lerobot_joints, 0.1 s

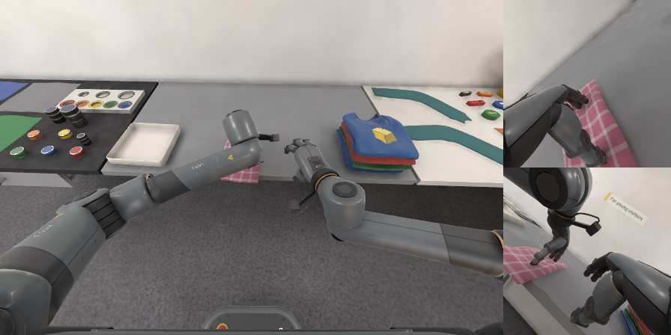R joints 26 73 -64 132 -27 -53 97, 520 -124 842, 56 12 -82, 80 18 57, 68, tips 17 4 124, 27 88 125, 6 89 125, -16 89 121. L joints 47 29 -57 98 20 -85 71, 617 22 795, 2 2 -100, -100 -8 -2, 94, tips 18 6 122, 29 -104 124, 6 -105 124, -18 -105 121. Torso joints 544. Base. Head 0 50. Camera 127 0 1294, 64 0 -77, 0 -100 0
{"right_j1.pos": 26.0, "right_j2.pos": 72.5, "right_j3.pos": -64.4, "right_j4.pos": 132.1, "right_j5.pos": -27.4, "right_j6.pos": -52.6, "right_j7.pos": 97.0, "right_grip.pos": 70, "right_thumb_x.pos": 17.2, "right_thumb_y.pos": 4.5, "right_thumb_z.pos": 123.8, "right_index_x.pos": 27.4, "right_index_y.pos": 88.4, "right_index_z.pos": 125.1, "right_middle_x.pos": 5.6, "right_middle_y.pos": 88.7, "right_middle_z.pos": 124.7, "right_ring_x.pos": -16.4, "right_ring_y.pos": 88.9, "right_ring_z.pos": 121.0, "left_j1.pos": 47.5, "left_j2.pos": 29.0, "left_j3.pos": -56.7, "left_j4.pos": 98.3, "left_j5.pos": 19.5, "left_j6.pos": -84.6, "left_j7.pos": 70.7, "left_grip.pos": 98, "left_thumb_x.pos": 17.5, "left_thumb_y.pos": 6.1, "left_thumb_z.pos": 122.3, "left_index_x.pos": 28.8, "left_index_y.pos": -103.8, "left_index_z.pos": 123.9, "left_middle_x.pos": 5.6, "left_middle_y.pos": -105.0, "left_middle_z.pos": 124.4, "left_ring_x.pos": -17.8, "left_ring_y.pos": -105.1, "left_ring_z.pos": 120.8, "t1.pos": 543.6, "forward.pos": 0.0, "left.pos": 0.0, "turn_left.pos": 0.0, "pan.pos": 0.0, "tilt.pos": 50.0}

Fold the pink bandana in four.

{"right_j1.pos": 26.0, "right_j2.pos": 72.5, "right_j3.pos": -64.4, "right_j4.pos": 132.0, "right_j5.pos": -27.4, "right_j6.pos": -52.6, "right_j7.pos": 96.9, "right_grip.pos": 71, "right_thumb_x.pos": 17.3, "right_thumb_y.pos": 4.1, "right_thumb_z.pos": 123.8, "right_index_x.pos": 27.3, "right_index_y.pos": 88.7, "right_index_z.pos": 125.0, "right_middle_x.pos": 5.6, "right_middle_y.pos": 88.9, "right_middle_z.pos": 124.7, "right_ring_x.pos": -16.2, "right_ring_y.pos": 88.4, "right_ring_z.pos": 121.0, "left_j1.pos": 46.3, "left_j2.pos": 29.5, "left_j3.pos": -56.9, "left_j4.pos": 100.3, "left_j5.pos": 19.1, "left_j6.pos": -85.7, "left_j7.pos": 71.2, "left_grip.pos": 97, "left_thumb_x.pos": 18.0, "left_thumb_y.pos": 6.6, "left_thumb_z.pos": 122.4, "left_index_x.pos": 28.9, "left_index_y.pos": -103.8, "left_index_z.pos": 123.9, "left_middle_x.pos": 5.6, "left_middle_y.pos": -103.7, "left_middle_z.pos": 125.3, "left_ring_x.pos": -17.6, "left_ring_y.pos": -104.6, "left_ring_z.pos": 120.7, "t1.pos": 543.4, "forward.pos": 0.0, "left.pos": 0.0, "turn_left.pos": 0.0, "pan.pos": 0.0, "tilt.pos": 49.9}
